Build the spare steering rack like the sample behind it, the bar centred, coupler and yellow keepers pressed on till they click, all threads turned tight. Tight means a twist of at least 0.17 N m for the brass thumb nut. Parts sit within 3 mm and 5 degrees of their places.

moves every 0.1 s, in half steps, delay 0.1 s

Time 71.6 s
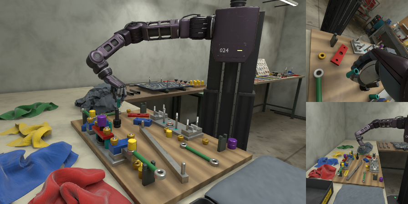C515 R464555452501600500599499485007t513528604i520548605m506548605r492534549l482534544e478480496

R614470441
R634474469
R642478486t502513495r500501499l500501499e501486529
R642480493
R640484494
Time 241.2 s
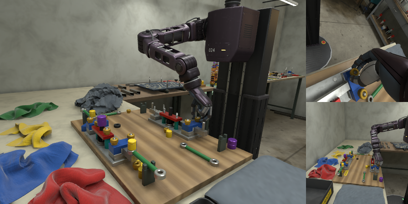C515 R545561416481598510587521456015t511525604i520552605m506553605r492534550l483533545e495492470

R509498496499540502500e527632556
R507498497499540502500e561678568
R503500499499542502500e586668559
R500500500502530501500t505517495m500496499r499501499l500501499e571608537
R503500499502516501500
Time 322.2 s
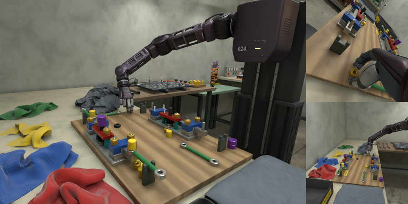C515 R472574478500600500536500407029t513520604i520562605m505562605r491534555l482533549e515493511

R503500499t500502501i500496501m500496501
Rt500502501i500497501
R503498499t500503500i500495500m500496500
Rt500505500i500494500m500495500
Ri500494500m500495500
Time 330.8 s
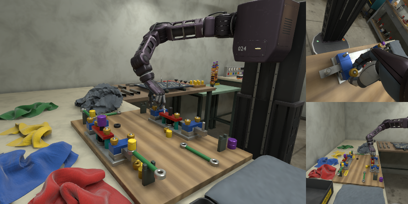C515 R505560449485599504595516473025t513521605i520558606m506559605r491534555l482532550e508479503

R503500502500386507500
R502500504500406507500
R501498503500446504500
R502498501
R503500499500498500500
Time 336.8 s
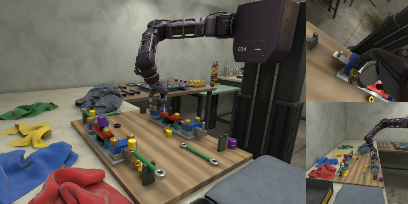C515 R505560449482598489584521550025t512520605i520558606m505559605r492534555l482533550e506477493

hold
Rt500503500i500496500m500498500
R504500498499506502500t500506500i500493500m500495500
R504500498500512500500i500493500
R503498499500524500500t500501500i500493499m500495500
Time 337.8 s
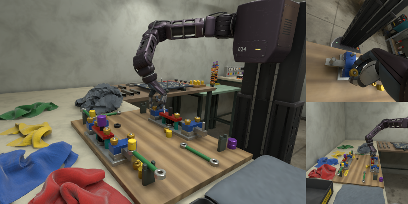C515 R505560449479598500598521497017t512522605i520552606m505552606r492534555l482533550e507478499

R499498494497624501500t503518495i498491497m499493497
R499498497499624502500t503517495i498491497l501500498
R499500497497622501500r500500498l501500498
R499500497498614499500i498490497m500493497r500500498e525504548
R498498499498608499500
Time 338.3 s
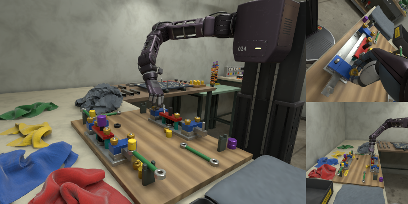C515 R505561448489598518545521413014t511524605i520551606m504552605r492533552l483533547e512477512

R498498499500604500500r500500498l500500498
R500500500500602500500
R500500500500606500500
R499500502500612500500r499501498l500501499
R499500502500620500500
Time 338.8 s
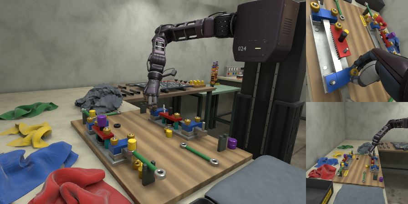C515 R505561448508598519461520410014t511525604i520551606m505552605r492533549l483533545e516480519

R501500503500622500500
R501500503500626500500e482524463
R502500504500626500500r500501499l500501499
R502500504502610501500e476512448
R503498502502568501500
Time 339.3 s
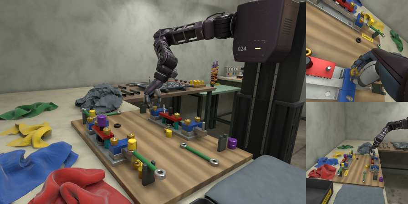C515 R504561449520598502403520486014t511525604i520551606m505552605r492534548l482534544e514486513

R503498502503528499500
Rt504514496r500501500
Rt503510497i498492497m500495498
Ri499493497
R503500499500496500500t501505499i499497499m500498499e498492499
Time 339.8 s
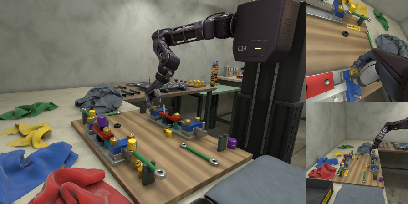C515 R504561449519598496403520517015t512524605i520551606m505552605r492535547l482535543e512486509

R504498498500490500500t499500500i500500501m500501500r500499500e498490499
R502498497500458500500t499498500i500502500m500503500e502478513
R503500495501416498500t499496500i500504500m500504500
R503500495501386498500t500495500i499508499m500505500r500500502l500499502
R505500496500376500500t501497500i499506499r500499505l500499504
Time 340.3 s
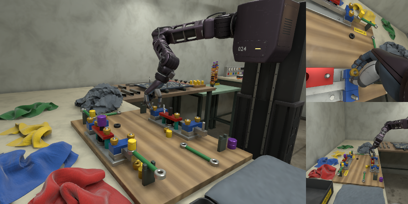C515 R504561448520598502403520490020t512522605i521554606m505555605r492535547l482535543e512483511

R504498498499378502500t501500500i499502499m500502500l500499504
R504498498499378502500
R504498498500386500500i500499500r500500502e500472504
R502498497500396500500r500500502l500500501
R502498497499402502500l500500501
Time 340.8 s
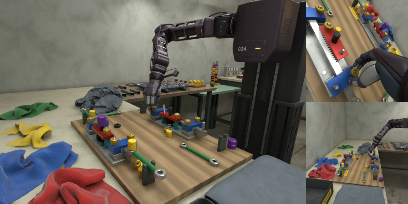C515 R505561449509598519458521412026t512520605i520559605m505559605r492534552l482533547e515478518

R504500498501404503500r500500502l500500501e488490478
R506500499502402501500l500500501e494514487
R507500500502398501500l501499502
R509500501501388498500
R506498501500380500500
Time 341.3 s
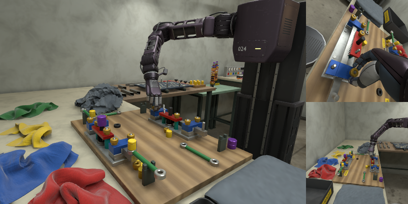C515 R505561449491598520537521410026t512520605i520558605m505559605r492534555l482533549e513477513

R504498500500374500500
R504498500500372500500
R503500502500374500500e478496437
R502500504502376501500
R500498504502376501500
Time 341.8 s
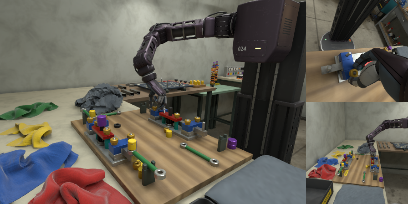C515 R505561449479598502597521486026t512520605i520558605m505559605r492534555l482532550e508480502

R501498503502396501500e490496459
R502498501500440500500
hold
hold
hold
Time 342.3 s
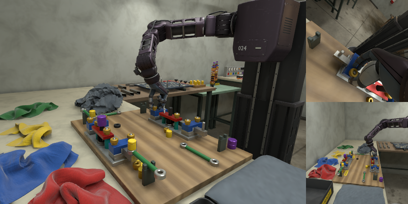C515 R505560449482598489583521551026t512520605i520558605m505559605r492534555l482532550e506478494

Rt500505500i500495500m500495500
R503500499500506500500t500506500
R503500499500512500500i500495500m500495500
R503500499500524500500t500500499i500495500m500495500
R504500498500558500500i500495500m500495500
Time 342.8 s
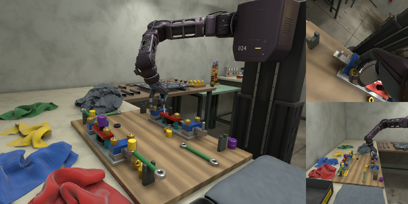C515 R505561449482598489585521547018t512523605i520554605m505554605r492534555l482532550e506478494

R503500495500596500500i500499500m500495500e509500536
R500498496500618500500t501506499i500498499m500499499
R499498494499622502500t502513497i499496498m500498498r500500499l500501499
R499500494500622500500t502518496i499493498m500494497r500500497l500500498e519498556
R499500494500622500500i498492498m500492497l501500498
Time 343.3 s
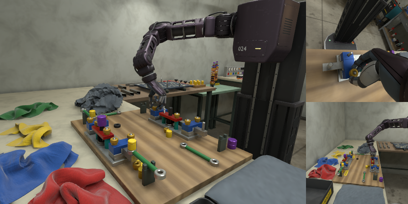C515 R505561449479598505595521476016t512523604i520552605m505552605r492534555l482533550e508479502

R498498496500624500500t502513497i499493498m500493497l501500498
R498500496499624502500t503514496i498492497r500500498l501500498e520486548
R498500499497618501500t503515496m499492497r500500498l500500498
R498500499498610499500r500500498l500500498e523508542
R497500501498606499500m500493497r500500498l500500498
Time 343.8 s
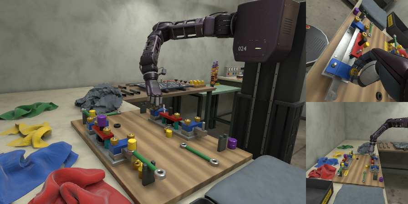C515 R505561448493598520527521406015t512524604i520552605m505552605r492534551l483533547e513477514

R497500501500604500500
R499500502500608500500r500501498l500501498
R499500502500614500500
R498500503500622500500
R500500504500622500500
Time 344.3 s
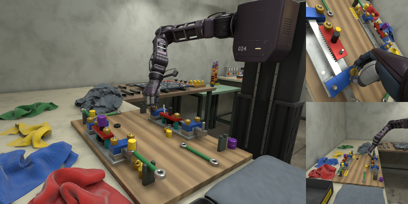C515 R504561448512598517443521421015t512524605i520552605m506552605r492534549l482534544e517481519

R500500504500624500500r499501499l500501499e482520463
R502500504500624500500
R502500504502608501500e476510450
R502500501502562501500t501513496r500501499l500501500
Rt501514495
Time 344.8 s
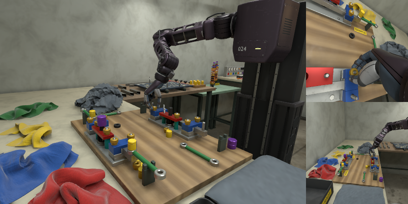C515 R504561449521598498402521506015t513525605i520552605m506552605r491535547l482535543e513487511

R503500499500504500500t501510497i499494498m499495498
hold
hold
hold
hold
hold
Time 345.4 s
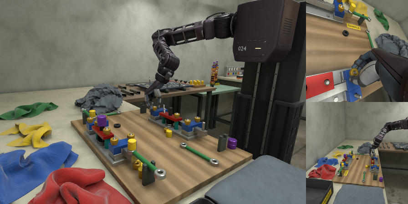C515 R504561449520598496403520516015t512524604i520552605m505552605r492536547l482535543e512487509

R503500502
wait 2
R503500499501496498500
R503500499501484498500t500504499i500498499m500498499e498486503
R504500498500446500500t500499500i500501500m500501500e502474515
R505500496500406500500t500497500i500503500m500503500
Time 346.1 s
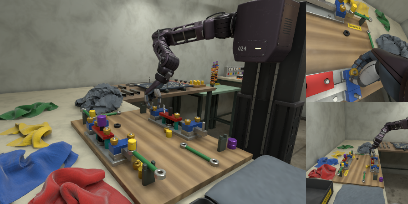C515 R504561449521598497403521512015t513524604i520552605m505552605r492536547l482535543e512486509

R505500496500382500500t499496500i500504500m500504500
R505498496500378500500
R506498494499376502500t500499500m500502500
R504498493499380502500
R505500496499388502500
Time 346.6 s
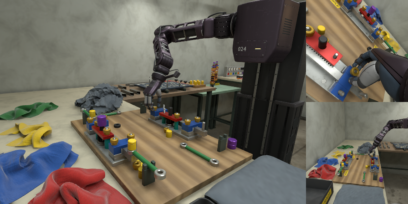C515 R505561449515598515431521430024t512520604i521557605m505557605r492536547l482535543e515480518

R504498498500394500500e489472487
R504498498500398500500
R504498498499402502500e489498479
R506500499500402500500i500501500m500501500r500500502l500498502e496522491
R506500501500394500500r500499503l500499502
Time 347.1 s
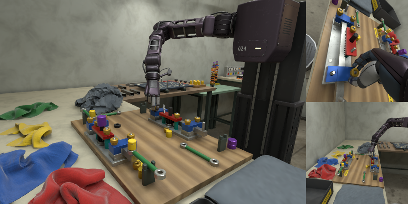C515 R505561448497598521511521403024t513520604i521557605m505557605r492536547l482535543e513476515

R506500501500382500500m501501500r500498506l500498505
R506498501500376500500i499500500l500499503
R506498501500374500500r500500503e479506447
R503498502500376500500r500500502l501500501
R503500502502376501500r500500502l501500501e478492437
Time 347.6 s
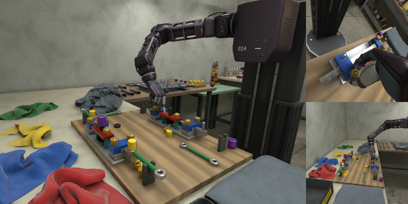C515 R505561449481598509587521455025t513520604i520558605m505558605r492534553l481533547e510480506

R502500504502374501500
R501498503502378501500l500500501e486488447
R501498503500412500500r500500501l500500502
Re495490481
R502500501500490500500
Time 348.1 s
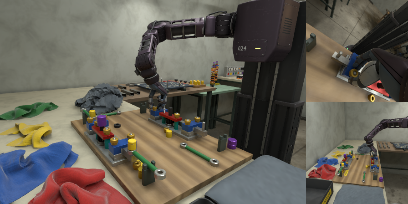C515 R505561449482598490586521547025t513520604i520558605m506558605r492534555l482533549e506478494

hold
hold
R503500499499504502500t500505500i500495500m500495500
R503500499499506502500
R503500499500512500500t499500500i500495500m500495500
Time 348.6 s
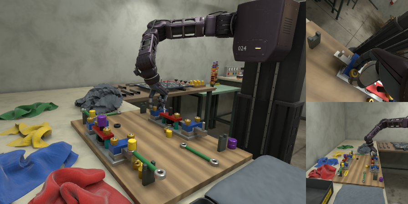C515 R505561449482598489584521551023t513521604i520557605m506557605r492534555l482533550e506478493

R504498498500524500500t500499500i500495500m500495500
R505498496500558500500i500495500m500495500
R503498495500594500500i500499500m500495500
R501500494500616500500t501507499i500498499m500498499e513502548
R500500493500624500500t502514497i499496498m499496497r500500498l500500498
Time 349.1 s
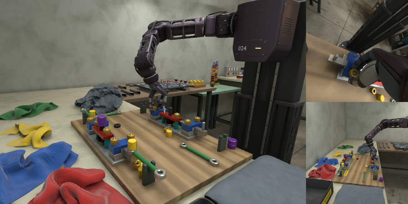C515 R505561449479598496596521517018t512520605i520551606m506551606r492534555l482533550e507479497

R497500493498622499500t502518495i499493498m499494496e517494553
R499500494498622499500m499493496r500500497l501500498
R499498494499622502500i499492497m500493497l501500498
R498498496500622500500t502514496i498492497r500500498
R498498496498616499500t503515495r500500498l500500498
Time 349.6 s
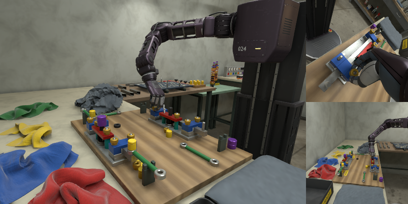C515 R505561448486598516563521425015t512523604i520550605m505551605r492534553l483533548e511478510

R497498498498608499500t503515496r500500498l500500498e523508542
R498498499498604499500r500500498
R497498501500602500500r500500498l500500498
R497500501500604500500t503514496r500500498
R497500501500614500500t503515496m499492497r500501498l500501498
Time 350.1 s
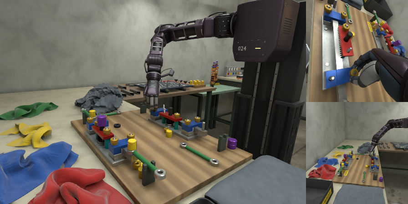C515 R504561448506598519470520407015t511523604i520551605m505551605r492534549l482533545e516480519

R498500503500620500500
R498500503500624500500e490522478
R498500503500624500500m500492497r499501499l500501500
R500500504500624500500
R501498506500610500500e477508453
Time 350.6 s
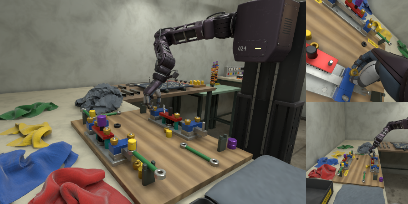C515 R504561448519598506408520467015t512523604i520551605m505550605r492535548l482534543e515485516

R502498504502566501500
R502498501502526501500t503514496m500493497r500501499
Rt502511497i499494498m500495498
hold
Rt502510497m500496498
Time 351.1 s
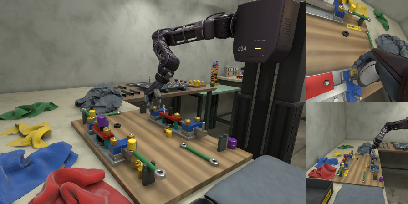C515 R504561449519598496403520516015t512523605i520551605m505550605r491536547l482535543e512486509

R501498498500498500500t501505499i499497499m500498499
R501498498500492500500t500499500i500501500m500501500e500494500
R504498498500460500500t500498500i500503500m500502500e502478513
R505498496501416498500t500496500i500505500m500504500
R506498494501386498500m500504500
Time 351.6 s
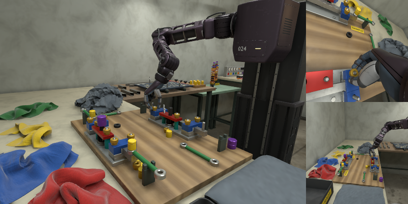C515 R504561449520598500402520499020t512521605i520553605m505553605r491536547l482535543e512485510

R506498494502376501500t500499500
R505498496501378503500
R505498496500378500500i500502500m500502500r500499501l500500501
R504498498500386500500m500502500r500498502
R502498497499394502500t500501500r500499503e492472490
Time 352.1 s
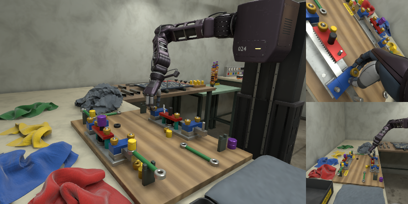C515 R505561449511598518450521416025t512519605i520557605m505557605r491535547l482535543e515479518

R504500498499400502500r500500503l501498503
R504498498499402502500r500500502l500499503e488488478
R506500499502404501500t500501500r500501503e494516487
R507500500502400501500r500500503l500500501
R507500500500388500500l500500501
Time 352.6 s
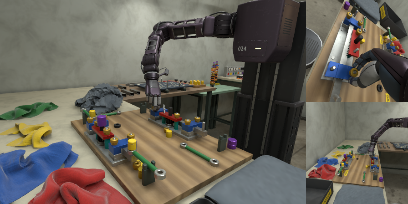C515 R504561449493598520528521406025t512520605i520558605m505558605r491535552l481534547e513476514

R506498501500378500500l500500501
R506498501500374500500r500500502l500500501
R503498502502374501500l501500501
R503500502502376501500l501500501e478496437
R502500504502374501500r500499501
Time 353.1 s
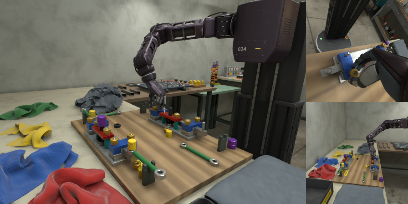C515 R505561449479598505595521476025t512520605i520558605m505558605r492535555l482534548e509480505

R501498503502374501500l500500501e484488446
R501498503502398501500
R500498500500440500500
R502500501500480500500
Rl500499501
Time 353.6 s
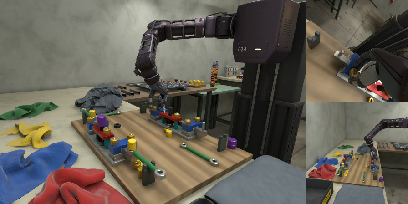C515 R505561449482598489584521551025t512520605i520558605m505558605r492534556l482534549e506478494

hold
Rt500505500i500495500m500495500
R502498497500502500500t500506500l501500500
R501498498500506500500i500495500m500495500
R503498499500512500500t500500499i500495500m500495500
R503498499500520500500t500504499i500498499m500498499
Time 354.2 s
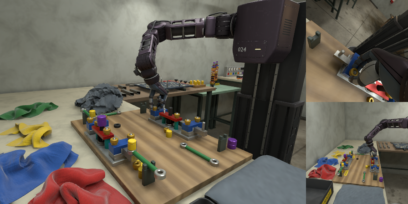C515 R505561449482598489584521550018t513523605i520554606m505554606r492534556l482533550e506478493

R504500498500554500500t501511497i499497499m500496498r500500499l500500499
R503500495500592500500t502517495i499495498m500495497r500500497l500500498e508498533
R502500497500616500500t502518495i499494498m500494497
R502498497500622500500i499494498l501500498
R502498497500622500500t503515496i499493498r500500498l501500498
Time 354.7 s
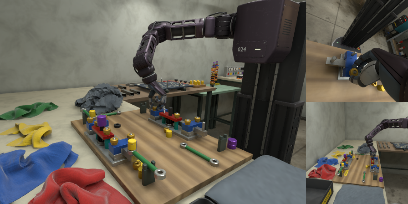C515 R505561449479598500598521498015t512525604i520553605m505552605r492534553l482533548e507479499

R502498497499624502500r500500498e520494555
R500498496499624502500t504515495r500500498l500500498
R499498497497622501500
R499500497498616499500r500500498l500500498
R501498498498610499500e523508540
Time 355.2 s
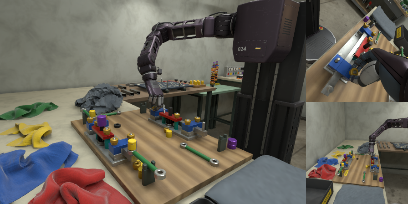C515 R504561448489598519547522414015t511525604i521552605m505552605r492533551l482533546e512478512

R501498498500606500500
R500500500499604502500t505515496i498493498r500501498l500501499
R500500500499606502500
R500498500500612500500
R500498500500620500500
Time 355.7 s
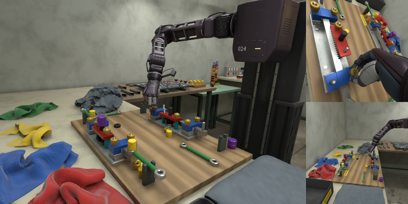C515 R504561449509598519461521410015t512525604i520553605m505553605r492534548l482534544e516480519

R499500502502624501500
R499500502501624503500
R501500503502624501500e479522454
R501500503502610501500e475508449
R501498503502566501500
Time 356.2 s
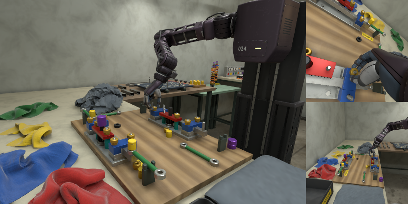C515 R504561449521598502403521487015t511526604i520553605m505553605r492534548l482534544e514487514

R502498501501526503500t508515495m499492497r500501499l500501499
hold
R501500498500500500500t510515495i498492497m500495498
hold
hold
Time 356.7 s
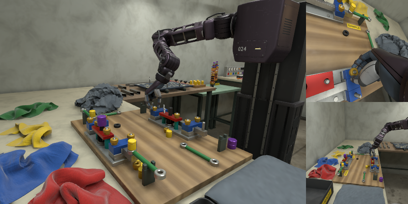C515 R504561449520598496403520516014t510526604i520553605m505551604r492535547l482535543e512487509

R502498497t509514496i498493498m500496499r499501500
Rt504506498i499497499m500498499
Rt500499500i500501500m500501500r500499500
Rt500497500i500502500m500502500r501499500
Rt500496500i500504500m500504500
Rt501496500i500504500m500504500
hold
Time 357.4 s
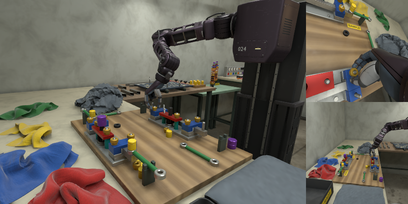C515 R504561449520598496403521516020t510522604i520555605m505554605r492535547l482535543e512487509

Rr500500501l500500501
Rt501500500m500501500r500498502l500499503
R502486501t502500500r499499505e499486502
R502468501m500501500l500498504e498474503
R503466499r500500503l500500503e496470502
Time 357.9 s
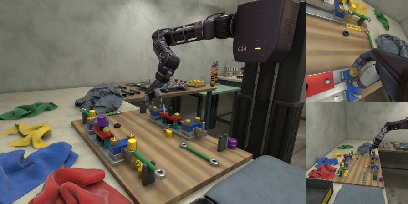C515 R504559449520598496403521516025t511520604i520558605m505558605r492533551l482534545e512486509

Rt501500500m500501501r500500502e498486499
R501494498r500500502l501500501
Rl500500501
Rr500500502l500500501
Rl500500501
hold
Rt500499501i500503501m500499499
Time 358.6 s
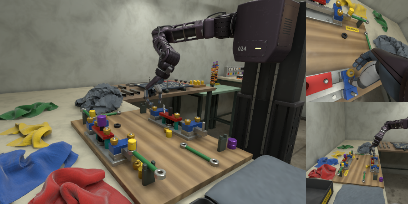C515 R504556449520598496403521516026t512520604i520558605m505559606r492533555l482534549e511483509

Rt500491502i498511502m499489492
Rt500480501i496522501m499481479
Rt501474499i496525498m500482467
Rt501478497i495519496m501489470
Rt500487497i496510497m501496481
Rm500498492
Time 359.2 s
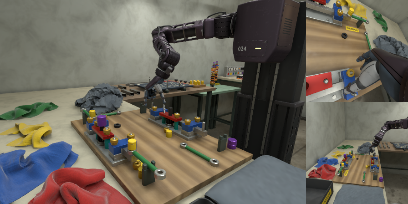C515 R504556449520598496403521516054t513495605i516585605m505538573r492533555l482533549e511483509

Rm500499495
Rt500503501i500498501m500500496l501499501
R504496493499488502500t500517502i500488502
R506492487498472503500t500517501e499484502
R511490478496450507500i500487500e501482506
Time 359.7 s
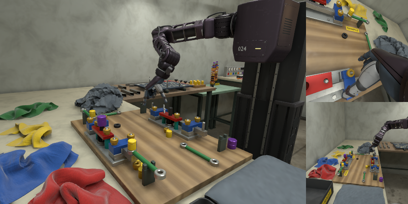C515 R504556449520598496403520514054t513494604i513585605m505536562r492533555l482533550e512483510

R514492469492430509500t500509499i500490499e508490521
R517492464489416510500t500507500i500490500
R517494464488410509500t500508500i500493500
R517494464486408508500t500505500i500495500
R517494464485408505500i500495500
